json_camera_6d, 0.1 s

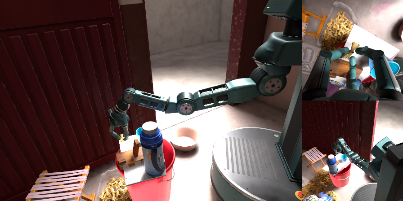R -149 192 948, 9 88 46, 98 -17 12, 20, tips 0 -19 152, 15 9 151, -15 9 151. Camera 979, -9 -88 -46
{"arm": {"position": [-0.149, 0.192, 0.948], "rotation": [-0.184, -0.443, 0.878, 0.979, -0.167, 0.120], "gripper": 0.020, "thumb": [0.000, -0.019, 0.152], "index": [0.015, 0.009, 0.151], "middle": [-0.015, 0.009, 0.151]}}

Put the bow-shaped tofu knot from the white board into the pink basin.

{"arm": {"position": [-0.146, 0.162, 0.972], "rotation": [-0.123, -0.448, 0.885, 0.987, -0.146, 0.063], "gripper": 0.018, "thumb": [0.000, -0.017, 0.151], "index": [0.015, 0.009, 0.151], "middle": [-0.015, 0.009, 0.151]}}
